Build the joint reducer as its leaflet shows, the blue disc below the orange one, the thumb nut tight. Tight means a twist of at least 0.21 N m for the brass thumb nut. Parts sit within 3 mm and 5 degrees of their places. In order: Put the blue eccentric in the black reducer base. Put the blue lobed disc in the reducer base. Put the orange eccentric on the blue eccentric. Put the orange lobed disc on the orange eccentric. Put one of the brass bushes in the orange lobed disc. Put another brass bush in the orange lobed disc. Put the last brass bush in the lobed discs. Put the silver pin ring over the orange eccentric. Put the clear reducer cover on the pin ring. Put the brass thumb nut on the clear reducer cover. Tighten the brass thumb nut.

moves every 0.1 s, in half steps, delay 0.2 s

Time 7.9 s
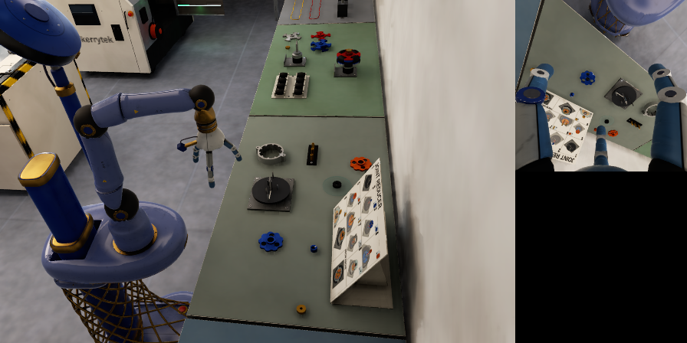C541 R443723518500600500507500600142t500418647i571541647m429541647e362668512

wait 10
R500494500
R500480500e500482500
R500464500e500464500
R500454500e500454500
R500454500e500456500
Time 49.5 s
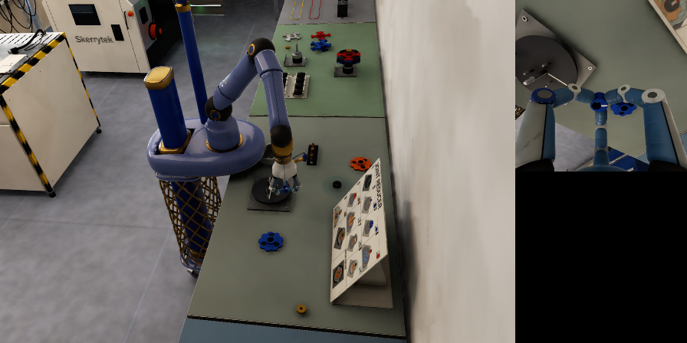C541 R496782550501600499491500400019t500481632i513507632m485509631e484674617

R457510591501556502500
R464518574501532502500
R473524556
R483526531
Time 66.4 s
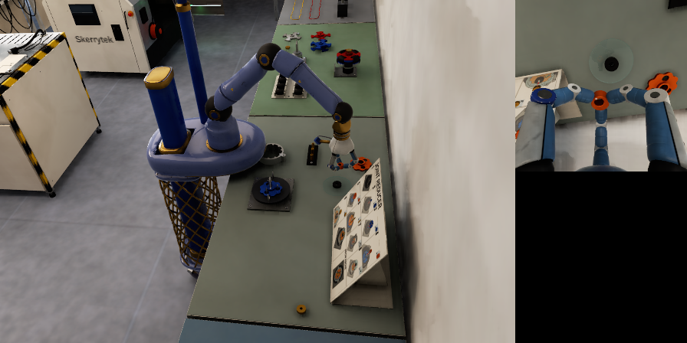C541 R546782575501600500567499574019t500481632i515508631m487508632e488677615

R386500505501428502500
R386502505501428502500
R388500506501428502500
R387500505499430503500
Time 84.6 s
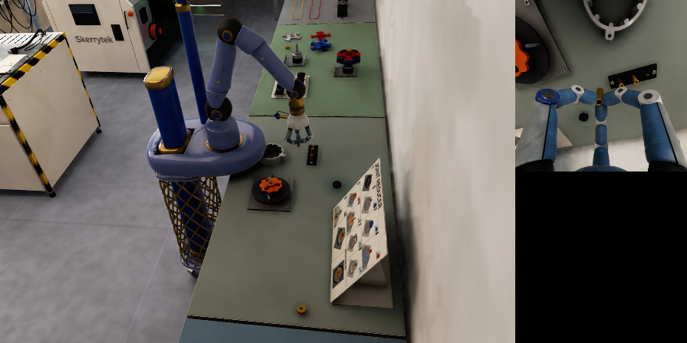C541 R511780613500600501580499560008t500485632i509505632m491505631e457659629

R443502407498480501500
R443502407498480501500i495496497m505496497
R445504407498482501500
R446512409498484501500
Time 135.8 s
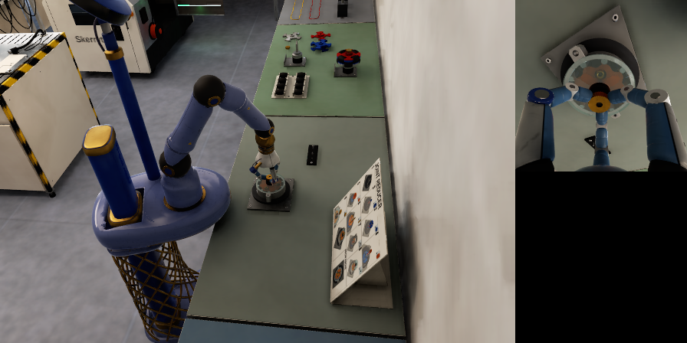C541 R482794578500600501482499598024t500478632i515510632m484510633e444667543

R500498494500618500500
R498498494500618500500
R498498494501618502500
R496498495501618502500
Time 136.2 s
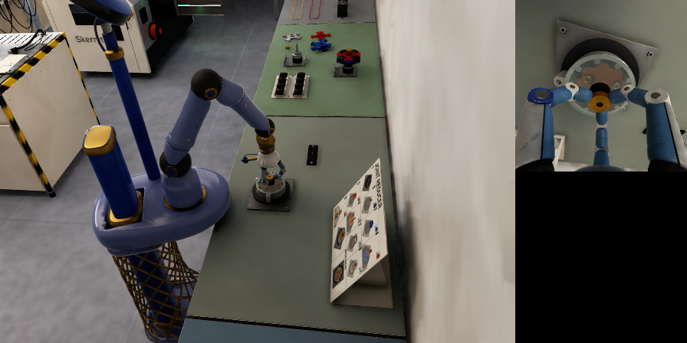C541 R482794578500600501553499585024t500478632i515510633m484510633e443666548

R495498498501618502500m510490492
R495498498500618500500
R495498498500618500500
R494498500501618502500e491498518
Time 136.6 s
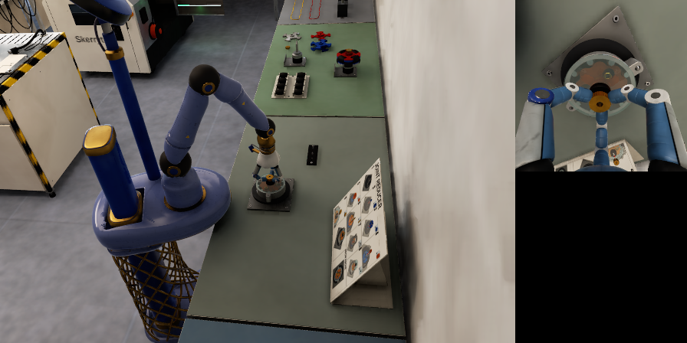C541 R483794578500600501600500506024t500478632i515510633m484510633e440665555

R494498500501618502500
R494498502500618500500
R495498504500618500500
R495498504501618502500
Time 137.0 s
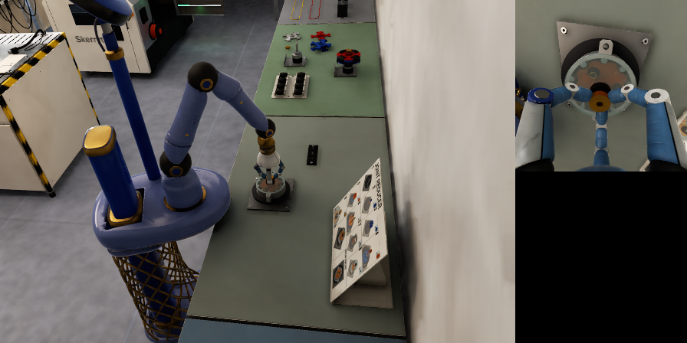C541 R483794577500600501571501429024t500478632i516510633m484510633e438665560

R497498503501618502500
R498498505498616501500
R498498505498618501500t500507496i489492492
R500498506500618500500
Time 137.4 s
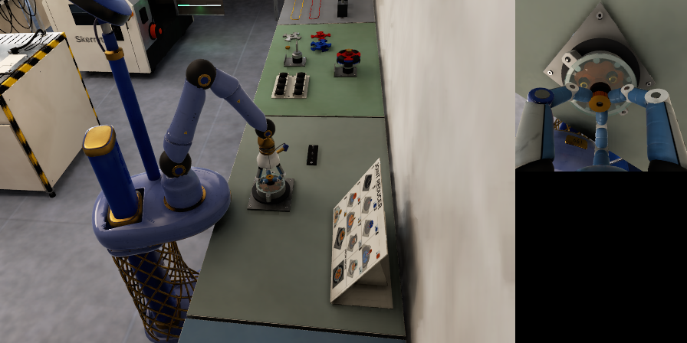C541 R482794577499600501504501400024t500478632i516510633m484510633e437665563

R500498506500616500500
R500498506500616500500
R502498506500618500500
R501498504498614501500e484508552
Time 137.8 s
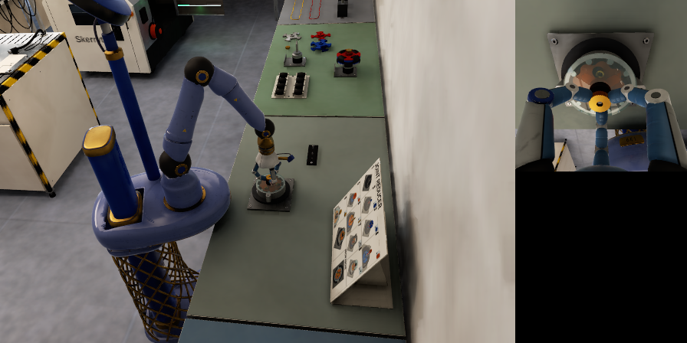C541 R482794577499600501421500438024t500478632i516510633m484510633e435665570

R501498504498598501500e480514564
R504498505500574500500e476520572
R503498503502542499500i489494493
R505498502500516500500
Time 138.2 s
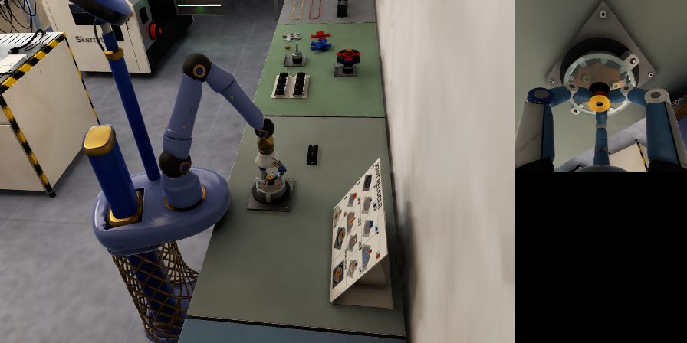C541 R482794577499600500400499498024t500477632i516509632m484510632e432667578

hold
hold
R504498501499496498500t500506497i492495495m508493495e497502510
R504498499499490498500t500502499i497498498m503498498e496502512
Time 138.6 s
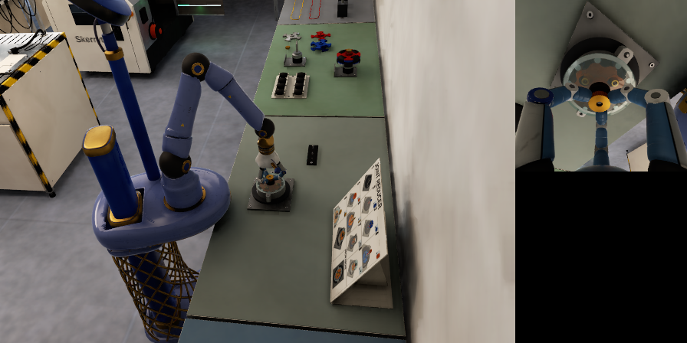C541 R482794578499600500401499511024t500477632i515510632m484510632e431668583

R504498501500474500500t500499500i501500500m499500500e496504512
R504498501502454499500t500499500i501500500m499500500e497504510
R503498501502428499500t500498500i502500500m499500500
R501500502500406500500t500497499i502500499m499501499
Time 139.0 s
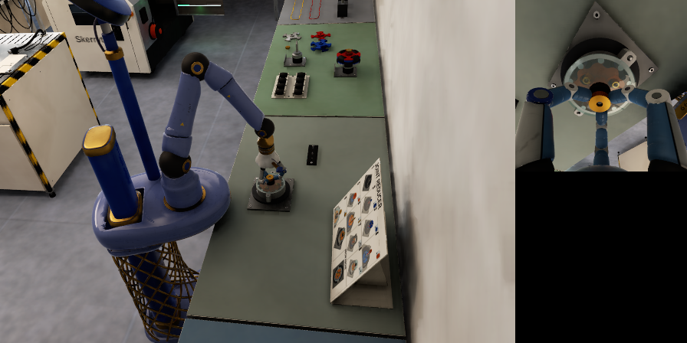C541 R482794577500600501400500492027t500476632i516512633m483511633e430669586

R502500499499392498500t500494500i507502499m494503499
R502498499499386498500t500496500i508502499m494504499
R500498500500386500500t500499501i507502500m495503500
R500498500502386499500i503501500
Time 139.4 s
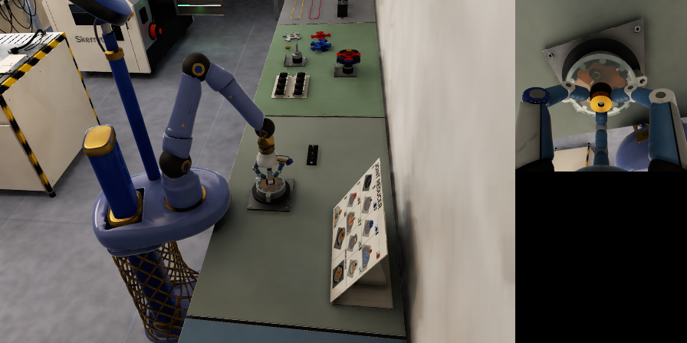C541 R482794577500600500432500427037t500471632i522514632m479513632e431667580

R500500500502386499500
R499500498502384499500m499500500
R499500498499384498500
R500498500499386498500
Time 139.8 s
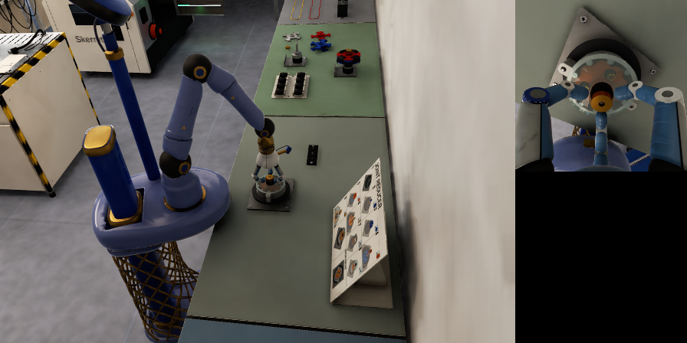C541 R482794578500600501510501400040t500472633i525515632m476514632e434666574

R500498500500386500500
R500500500500384500500
R500500500500384500500
R500500500500386500500
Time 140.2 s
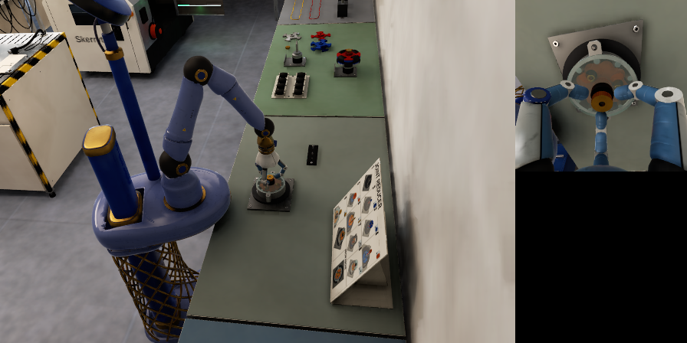C541 R482794577500600500581500441041t500472633i525515632m476514632e435665568

R501500497500386500500
R502500499500384500500
R500498500500386500500
R500498500500386500500
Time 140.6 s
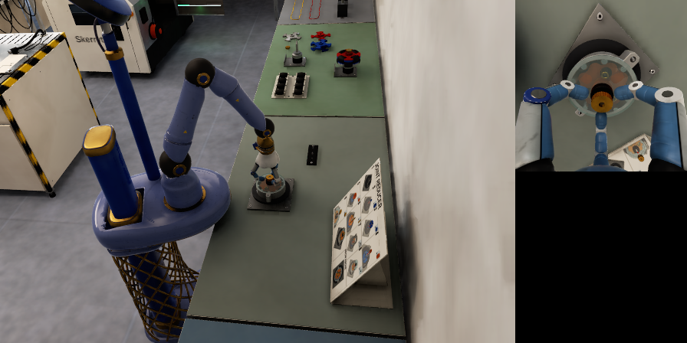C541 R482794577500600500598500521041t500472633i525515632m476514632e437665564

R500500500500386500500
R502500499500384500500
R500500500500386500500
R500500500500384500500
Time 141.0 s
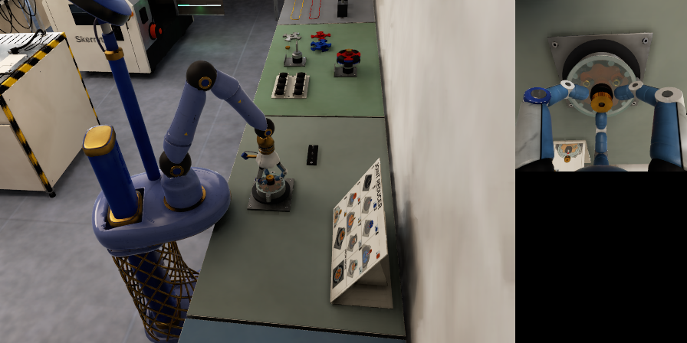C541 R482794578500600500559500581041t500472633i525515632m476514632e438665560

R500500500500384500500
R500500500500384500500
R500500500500384500500
R500500500500386500500
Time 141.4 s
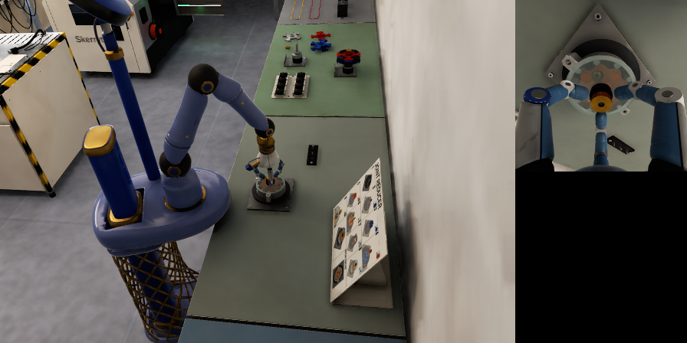C541 R482794578500600500468499595041t500472633i525515632m476514632e440665554

R500500500500386500500
R500500500500386500500
R500500500500386500500
R500500500500386500500
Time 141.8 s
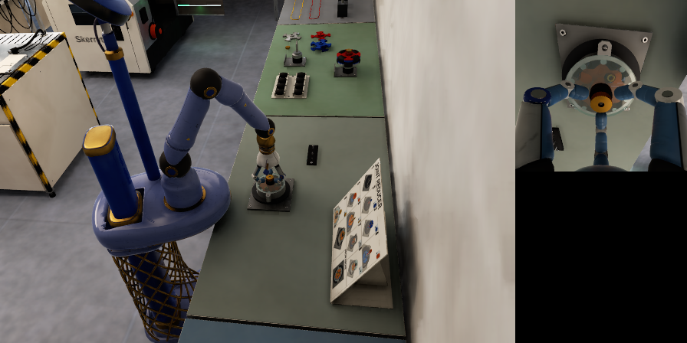C541 R482794578499600500408499539041t500472633i525515632m476514632e443666548

R497500499502384499500
R498500501502388499500
R500500500500406500500e519518451
R500500500500428500500e525524443
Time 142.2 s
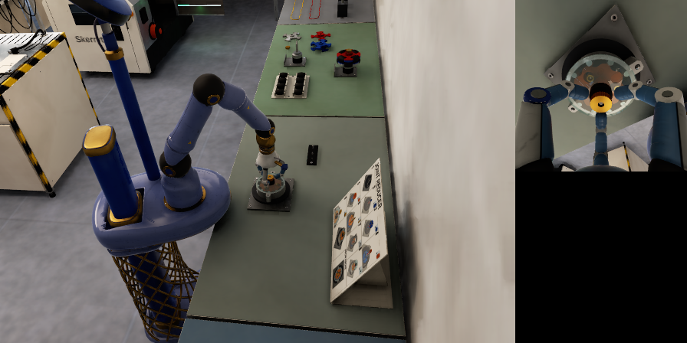C541 R482794578500600501409500458041t500472633i525515632m476514632e445668541

R501500497500460500500
R499500498500486500500
hold
hold
